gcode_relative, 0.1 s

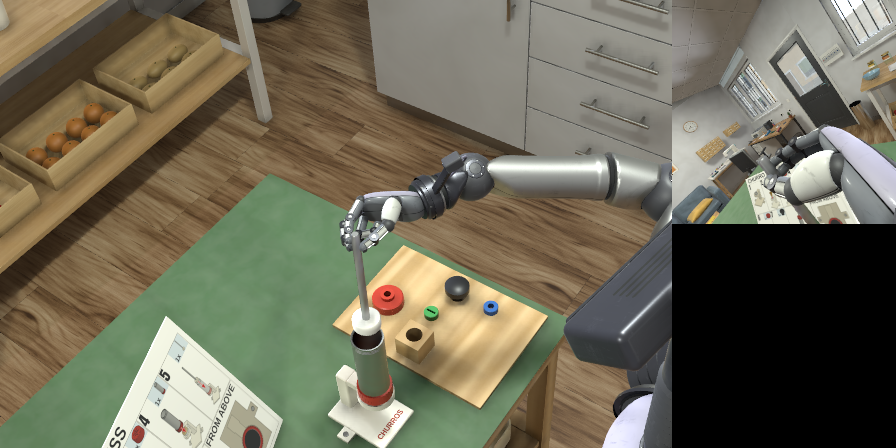R 508 -136 434, 0 100 -4, 100 0 0, 7, tips 13 28 104, 20 48 105, 5 48 105, -8 36 47. Base. Camera 52 589 1401, 38 -56 -73, -89 -44 -12

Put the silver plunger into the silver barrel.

G91 G1 X-0.6 Y2.2 Z-4.2 A0.0 B0.0 C0.0 S0.0
